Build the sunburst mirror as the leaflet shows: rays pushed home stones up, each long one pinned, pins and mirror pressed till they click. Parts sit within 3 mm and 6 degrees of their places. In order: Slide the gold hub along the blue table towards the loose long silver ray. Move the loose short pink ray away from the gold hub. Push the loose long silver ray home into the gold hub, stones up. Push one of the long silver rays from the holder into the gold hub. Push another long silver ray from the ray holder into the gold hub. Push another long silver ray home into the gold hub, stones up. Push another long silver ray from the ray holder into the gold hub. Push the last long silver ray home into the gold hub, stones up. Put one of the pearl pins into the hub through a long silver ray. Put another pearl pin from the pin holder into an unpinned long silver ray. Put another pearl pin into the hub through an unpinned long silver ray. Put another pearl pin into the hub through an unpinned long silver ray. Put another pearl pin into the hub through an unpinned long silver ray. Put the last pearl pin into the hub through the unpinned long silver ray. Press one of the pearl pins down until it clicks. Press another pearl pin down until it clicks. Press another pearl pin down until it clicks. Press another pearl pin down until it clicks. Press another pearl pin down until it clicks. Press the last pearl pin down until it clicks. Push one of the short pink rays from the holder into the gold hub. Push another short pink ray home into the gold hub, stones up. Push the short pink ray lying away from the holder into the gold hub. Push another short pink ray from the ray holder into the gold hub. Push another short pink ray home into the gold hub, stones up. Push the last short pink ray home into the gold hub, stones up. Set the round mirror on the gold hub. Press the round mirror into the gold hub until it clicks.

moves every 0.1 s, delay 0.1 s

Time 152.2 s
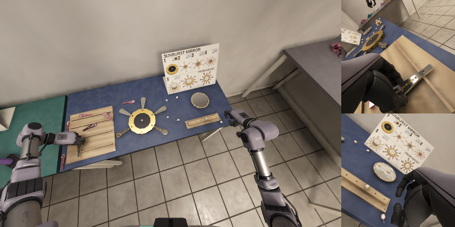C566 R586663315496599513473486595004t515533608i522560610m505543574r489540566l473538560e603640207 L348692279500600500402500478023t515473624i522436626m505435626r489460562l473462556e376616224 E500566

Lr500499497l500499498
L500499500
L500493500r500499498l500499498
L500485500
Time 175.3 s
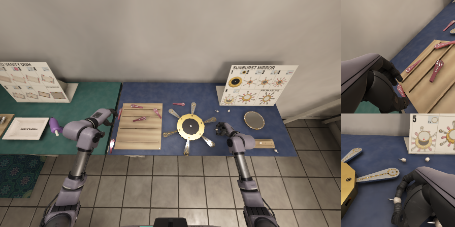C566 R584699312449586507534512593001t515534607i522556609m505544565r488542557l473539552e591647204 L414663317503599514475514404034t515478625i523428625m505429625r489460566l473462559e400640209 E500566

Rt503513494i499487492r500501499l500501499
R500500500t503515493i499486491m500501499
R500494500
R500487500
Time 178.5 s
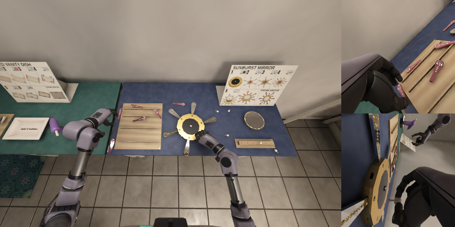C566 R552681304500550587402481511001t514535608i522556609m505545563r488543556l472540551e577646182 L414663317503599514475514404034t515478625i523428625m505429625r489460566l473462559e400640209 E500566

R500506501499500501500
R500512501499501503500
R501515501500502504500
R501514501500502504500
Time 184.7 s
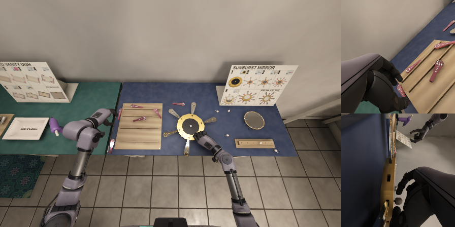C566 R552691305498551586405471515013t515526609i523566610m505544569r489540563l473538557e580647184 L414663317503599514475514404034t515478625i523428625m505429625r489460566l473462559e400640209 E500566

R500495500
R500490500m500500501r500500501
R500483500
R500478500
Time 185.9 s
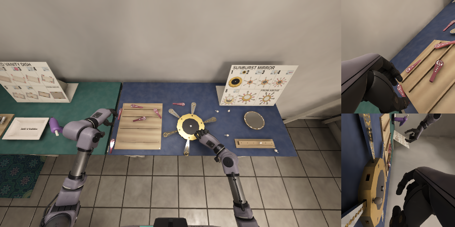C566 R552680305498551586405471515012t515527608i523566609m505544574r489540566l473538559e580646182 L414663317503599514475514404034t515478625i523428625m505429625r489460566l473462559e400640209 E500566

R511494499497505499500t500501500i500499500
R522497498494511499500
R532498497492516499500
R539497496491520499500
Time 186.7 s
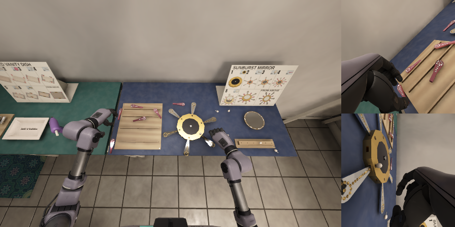C566 R579677302532566568421480557011t515528608i522564609m505544574r489540566l473538559e581643176 L414663317503599514475514404034t515478625i523428625m505429625r489460566l473462559e399639209 E500566

R542500495494523498500
R543501495495524498500
R545501494496527497500
R547500494497529497500
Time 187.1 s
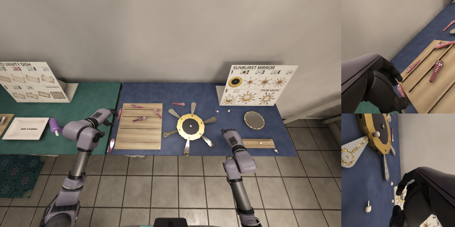C566 R598677299553571546445488582011t515528608i522564609m505544574r489540566l473538559e585642177 L414663317504599514475514404034t515478625i523428625m505429625r489460566l473462559e399639209 E500566

R552499493499531497500
R556499492501533496500
R558500491503535495500
R559501490505536495500
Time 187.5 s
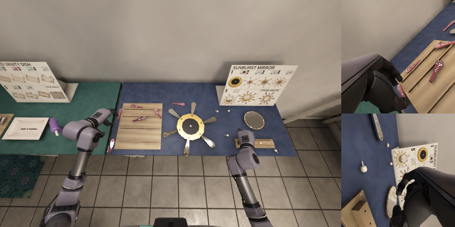C566 R622677295571569516488489599011t515528608i522564609m505544574r489540566l473538559e593641182 L414663317504599514475514404034t515478625i523428625m505429625r489460566l473462559e399640209 E500566

R560502490507535494500
R556502490508532494500
R543501492507526494500
R528500494505517495500
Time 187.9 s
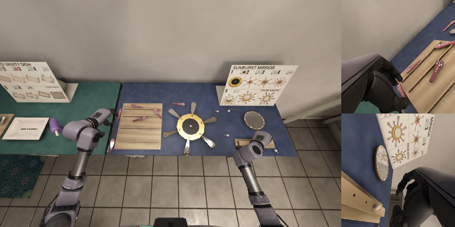C566 R646677289576564487534478591011t515528608i522564609m505544574r489540566l473538559e599641192 L414663317503599514475514404034t515478625i523428625m505429625r489460566l473462559e399640209 E500566

R514500496502509497500
R505500498
R501501500500501500500
hold
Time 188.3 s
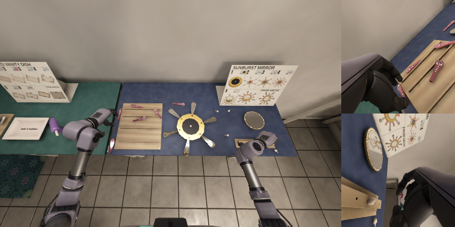C566 R652677288576562480544474586011t515528608i522564609m505544574r489540566l473538559e600641196 L414663317503599514475514404034t515478625i523428625m505429625r489460566l473462559e400640209 E500566

hold
R500505500
R499512500
R499518500
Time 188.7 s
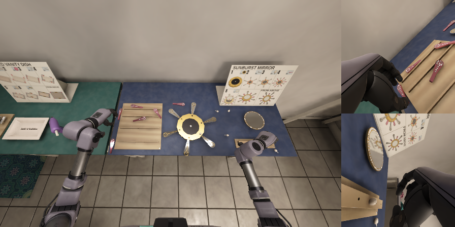C566 R652679288576562480544474586011t515528608i522564609m505544574r489540566l473538559e600642197 L414663317503599514475514404034t515478625i523428625m505429625r489460566l473462559e400640209 E500566

R500520500
R500517500
R499513500
R500507500
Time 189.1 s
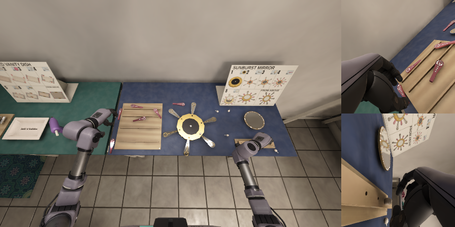C566 R651687288576562479544474586011t515528608i522564609m505544574r489540566l473538559e596644198 L414663317503599514475514404034t515478625i523428625m505429625r489460566l473462559e400640209 E500566

hold
R500500500
hold
hold
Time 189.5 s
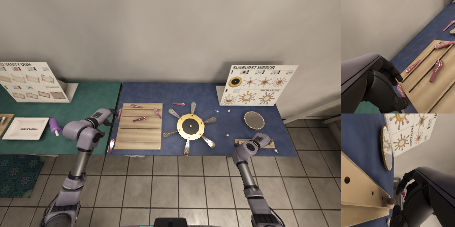C566 R651688288576562480544474586011t515528608i522564609m505544574r489540566l473538559e596644198 L414663317503599514475514404034t515478625i523428625m505429625r489460566l473462559e400640209 E500566

R500502500
R501504500
R501505500
R500505500
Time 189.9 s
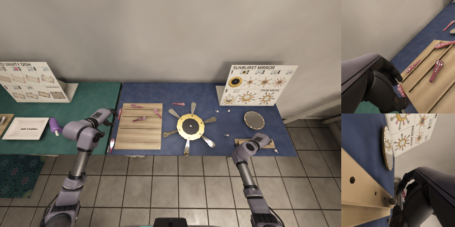C566 R652689288576562480544474586011t515528608i522564609m505544574r489540566l473538559e595644199 L414663317503599514475514404034t515478625i523428625m505429625r489460566l473462559e400640209 E500566

R500505500500500501500
R500504500
hold
R500501499
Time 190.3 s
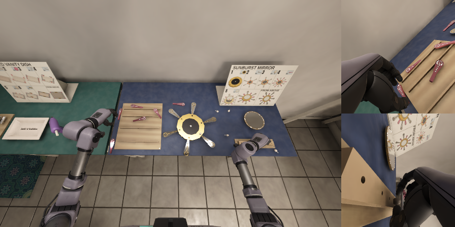C566 R652691288575562480544474586011t515528608i522564609m505544574r489540566l473538559e595645199 L414663317503599514475514404034t515478625i523428625m505429625r489460566l473462559e400640209 E500566

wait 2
Ri500498500
Rt500504500i499495500
hold
Ri499495500
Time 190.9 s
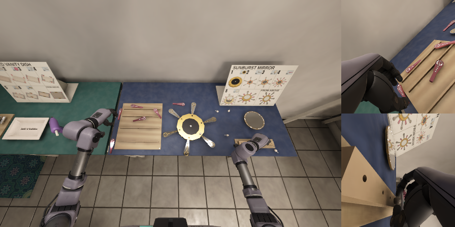C566 R652691288575562480544474586007t515530608i522561610m505544574r489540566l473538559e595645199 L414663317503599514475514404034t515478625i523428625m505429625r489460566l473462559e400640209 E500566

Rt500503500i499495500
Ri499495500
Rt501501499i500498498
Rt502507496i500493495m500500497r500500498l500500498
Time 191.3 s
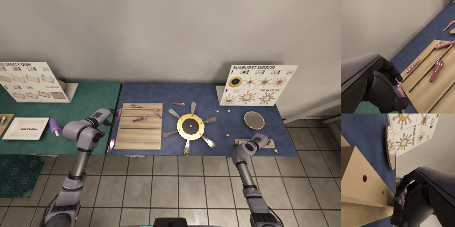C566 R652691288575562480544474586003t515533609i522557610m505544574r489540566l473538559e595645199 L414663317503599514475514404034t515478625i523428625m505429625r489460566l473462559e400640209 E500566

Rt502513493i499488491r500500497
Rt502514493i499488492m500500497l500500497
Rt502515494i499486493m500500497r500500497
Rt503514494m500500497r500500497l500500498
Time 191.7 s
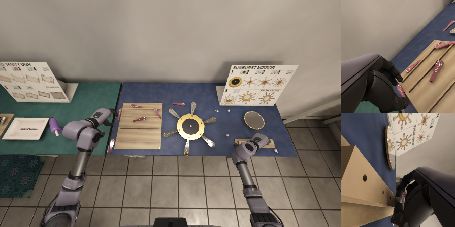C566 R652691288575562480544474586000t514534607i522556608m505544571r489540563l473538556e595645199 L414663317503599514475514404034t515478625i523428625m505429625r489460566l473462559e400640209 E500566

Rm500500497l500500498
Ri499486491m500500497r500500497l500500498
hold
Rm500500497r500501497l500501498
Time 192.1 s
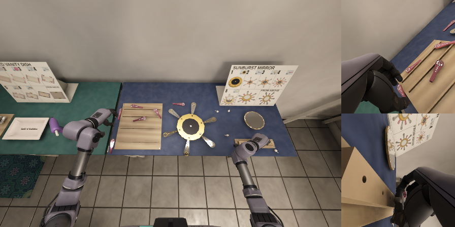C566 R652691288575562480544474586000t514535607i522556609m505544567r489540559l473538554e595645199 L414663317503599514475514404034t515478625i523428625m505429625r489460566l473462559e400640209 E500566

hold
R500498500
R500495500m500501498r500501499l500501498
R500493500
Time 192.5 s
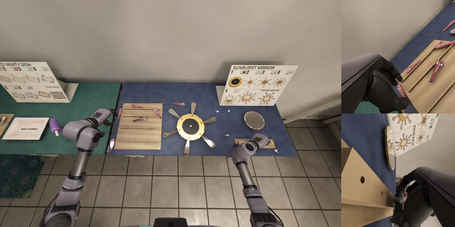C566 R652690288575563480545474586000t514535607i522556609m505544564r488541557l473539552e595645199 L414663317503599514475514404034t515478625i523428625m505429625r489460566l473462559e400640209 E500566

R500491500
R500488500
R500482500
R500479500
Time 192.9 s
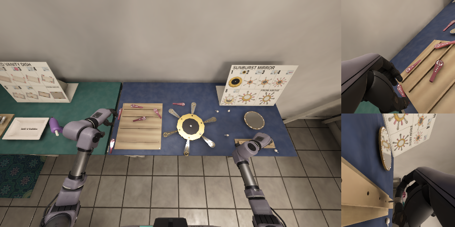C566 R652686288575563480545474586000t514535607i522556609m505545563r488542557l472540551e596644198 L414663317503599514475514404034t515478625i523428625m505429625r489460566l473462559e400640209 E500566

R500481500
R500487500
R500494500
hold
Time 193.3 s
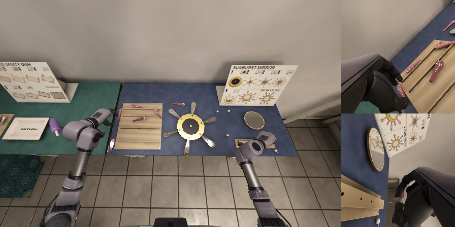C566 R652679288575563480544474586000t514535607i522556609m505545563r488542556l472540551e600642196 L414663317503599514475514404034t515478625i523428625m505429625r489460566l473462559e399640209 E500566

hold
R488501504500493500500
R474501509501484500500
R458501513502475501500
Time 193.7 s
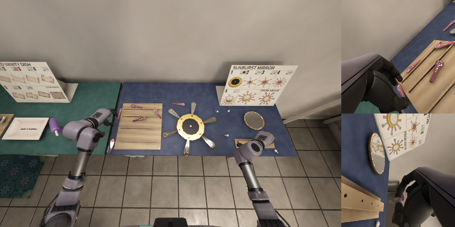C566 R648679290577562485538474589000t514535607i522556609m505545563r488542556l472540551e599642195 L414663317503599514475514404034t515478625i523428625m505429625r489460566l473462559e399640209 E500566

R447502517503468501500
R443502519503466502500
R443502520503465502500
R444502520503464502500
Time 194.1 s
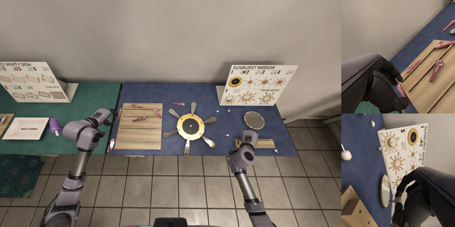C566 R625679298574563523494471596000t514535607i522556609m505545563r488542556l472540551e594642185 L414663317503599514475514404034t515478625i523428625m505429625r489460566l473462559e400640209 E500566

R446502519502466503500
R455501517501472503500
R468501512501481503500
R481500508500486502500e486506502
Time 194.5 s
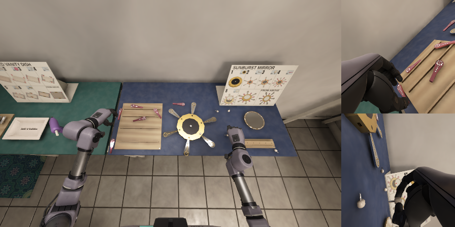C566 R603680307555564554455468584000t514535607i522556609m505545563r488542556l472540551e591642182 L414663317503599514475514404034t515478625i523428625m505429625r489460566l473462559e400640209 E500566

R488500505500489501500e488505501
R489500505501491501500
R488501505500492501500
R484501506500490501500
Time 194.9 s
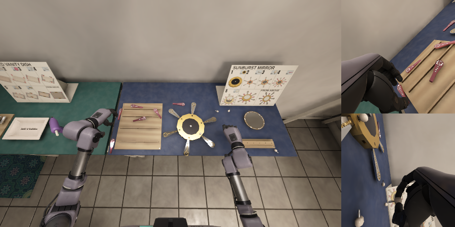C566 R597680310544565562443466575000t514535607i522556609m505545563r488542556l472540551e586644183 L414663317503599514475514404034t515478625i523428625m505429625r489460566l473462559e400640209 E500566

R480501507500488501500
R477501509500485501500t505513494r500501499l500501500
R474501511500483502500
R471501512499481502500
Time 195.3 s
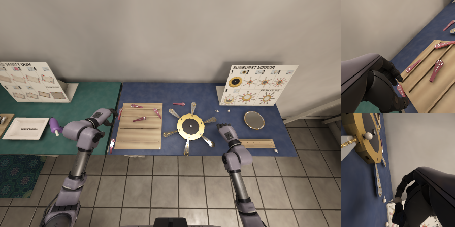C566 R587681314531565570430465563001t514535607i522556609m505545563r488543556l472540551e585645185 L414663317503599514475514404034t515478625i523428625m505429625r489460566l473462559e400640209 E500566

R467501513499478502500
R460502517499474503500
R455502520499470503500
R457500520499471503500
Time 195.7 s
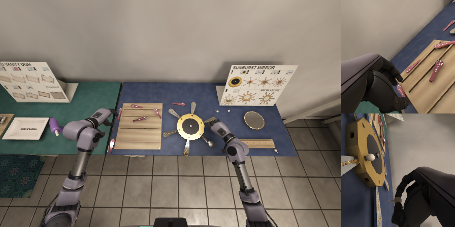C566 R570681320503566575414464536001t515535607i522556609m505545563r488543556l472540551e590646194 L414663317503599514475514404034t515478625i523428625m505429625r489460566l473462559e400640209 E500566

R468499515499478502500
R482500508499487502500
R493501503499494501500
hold
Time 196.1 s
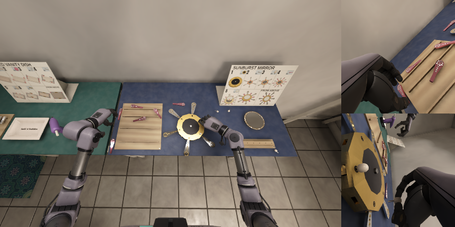C566 R557681326481566573409461511001t515535607i522556609m505545563r488543556l472540551e589648209 L414663317503599514475514404034t515478625i523428625m505429625r489460566l473462559e400640209 E500566

hold
hold
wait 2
R501501500
hold
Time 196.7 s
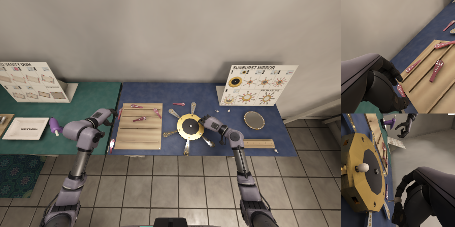C566 R557681326480566573408461511001t515535607i522556609m505545563r488543556l472540551e589648210 L414663317503599514475514404034t515478625i523428625m505429625r489460566l473462559e400640209 E500566

hold
R500506500500499498500
R499512500500497497500
R498514500500496496500
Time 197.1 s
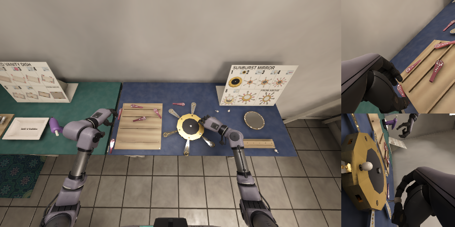C566 R557683326481566572408463509001t515535607i522556609m505545563r488543556l472540551e588648210 L414663317503599514475514404034t515478625i523428625m505429625r489460566l473462559e400640209 E500566

R498513500500497496500
R499508500500498498500
hold
hold
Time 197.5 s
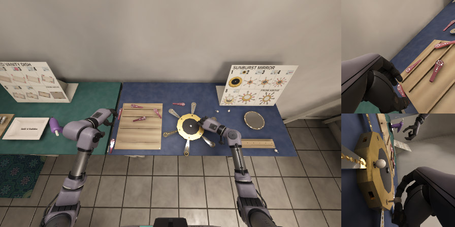C566 R556688326480567572406467505001t515535607i522556609m505545563r488543556l472540551e586649212 L414663317503599514475514404034t515478625i523428625m505429625r489460566l473462559e400640209 E500566

hold
R500501500
R500502500
R500503500
R500503500
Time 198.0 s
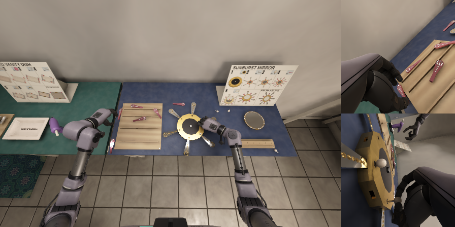C566 R556688326481567572406467505001t515535607i522556609m505545563r488543556l472540551e586649212 L414663317503599514475514404034t515478625i523428625m505429625r489460566l473462559e400640209 E500566

R500502500
hold
hold
R500500499t505519490i499481485
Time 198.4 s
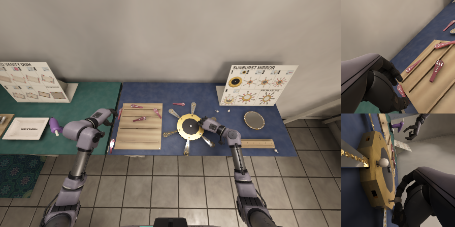C566 R556689326481567572406467505001t515535607i522556609m505545563r488543556l472540551e586649213 L414663317503599514475514404034t515478625i523428625m505429625r489460566l473462559e400640209 E500566

Rt505520489i498480484
R500501499t506522489i499479484
R500501499
R500501498
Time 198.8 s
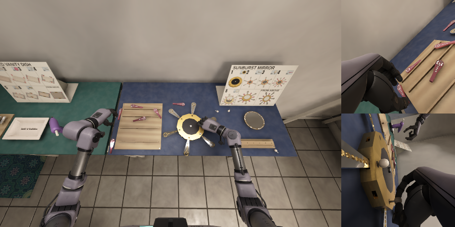C566 R556689325481567572406467505000t514535607i522555609m505545563r488543556l472540551e586649212 L414663317503599514475514404034t515478625i523428625m505429625r489460566l473462559e400640209 E500566

hold
R500502499
R500504499
R500505498
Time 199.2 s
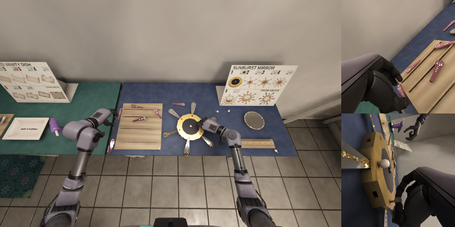C566 R556689325481567572406467505000t514535607i522556609m505545563r488543556l472540551e586649212 L414663317503599514475514404034t515478625i523428625m505429625r489460566l473462559e400640209 E500566

R501506498
R501507498
R501507498
hold
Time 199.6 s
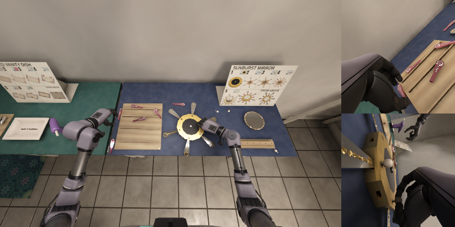C566 R556691325480567572406467505000t513536607i522556609m505545563r488543556l472540551e586649212 L414663317503599514475514404034t515478625i523428625m505429625r489460566l473462559e400640209 E500566

R501505498
hold
hold
R500503499
R499502500t506516492i499483488
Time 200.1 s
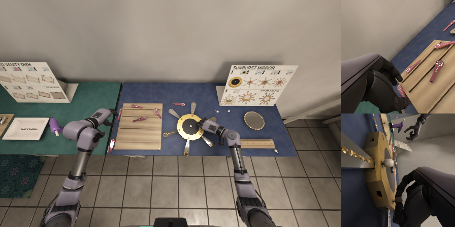C566 R556691325480567572406466505000t513536607i522556609m505545563r488543556l472540551e586649212 L414663317503599514475514404034t515478625i523428625m505429625r489460566l473462559e400640209 E500566

Rt502506498i499493497
R500502500t500499500i500500501
Ri500501500
hold
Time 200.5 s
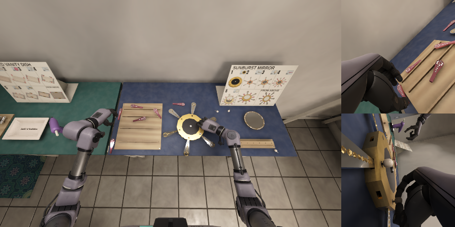C566 R556691325481567572406467505001t513535607i522557610m505545563r488543556l472540551e585649212 L414663317503599514475514404034t515478625i523428625m505429625r489460566l473462559e400640209 E500566

Rt501499500i500500499
Rt501497500i500502499
Rt502492502i501508500m500499503r500499503l500499502
Rt502491502i501509500m500500506r500498506l501498505
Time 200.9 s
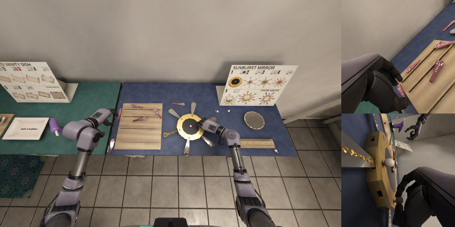C566 R556691325481567572406467505004t513533607i522559609m505545563r488543556l472540551e585649213 L414663317503599514475514404034t515478625i523428625m505429625r489460566l473462559e400640209 E500566

Rt502495500i501505500m500500506r500497507l501497506
Rt501499500i500501500m500500506r500498506l500498505
Rt501502500m500499505r500499504l500500504
R500499500m500499504r500500503
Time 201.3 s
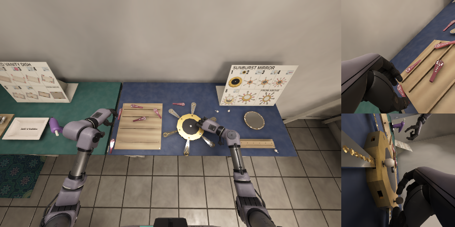C566 R556691325481567572406467505014t515526608i523566609m505544570r489540563l473537557e585649213 L414663317503599514475514404034t515478625i523428625m505429625r489460566l473462559e400640209 E500566

R500495500
R500490500l500500501
R500483500m500500501
R500478500
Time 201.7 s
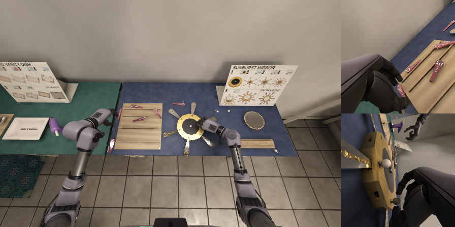C566 R556689325481567572406467505012t516527609i523566609m505543574r489540566l473538559e586649212 L414663317503599514475514404034t515478625i523428625m505429625r489460566l473462559e400640209 E500566

R500481500
R500487500
R500494500
hold
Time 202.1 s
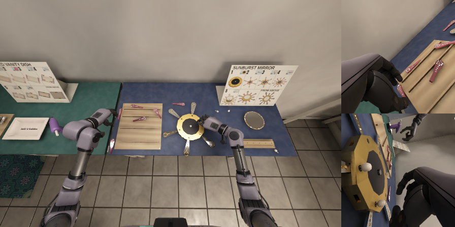C566 R556681325481567572406467505012t516528609i523566609m505543574r489540566l473538560e588648211 L414663317503599514475514404034t515478625i523428625m505429625r489460566l473462559e400640209 E500566

hold
R503500499497503499500t500501500i500499501
R508500496493507499500t500502499i500498500m500500499l500500499
R515500493487512500500t500501500i500499500m500501500l500499500
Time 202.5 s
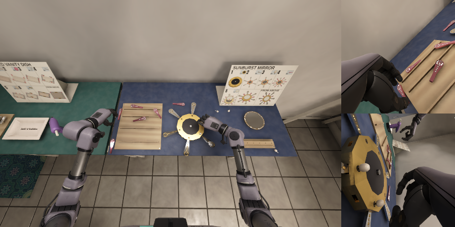C566 R557681325482569571406468508012t516528609i523566609m505543574r489540566l473538560e588648211 L414663317503599514475514404034t515478625i523428625m505429625r489460566l473462559e400640209 E500566

R523501490481517500500
R527500490478520501500m500500501
R529501489476522503500
R533501488474525505500l500501500
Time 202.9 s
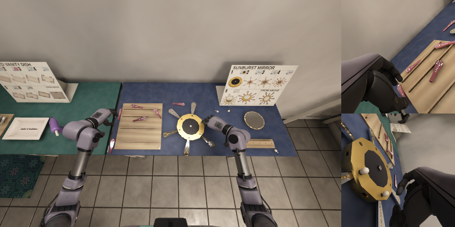C566 R566682321496585553411473537011t516529609i522565609m505544574r489540566l473537560e589648208 L414663317503599514475514404034t515478625i523428625m505429625r489460566l473462559e400640209 E500566

R535502487473526508500
R536502487474526511500
R538503487475526513500
R539504486476526516500
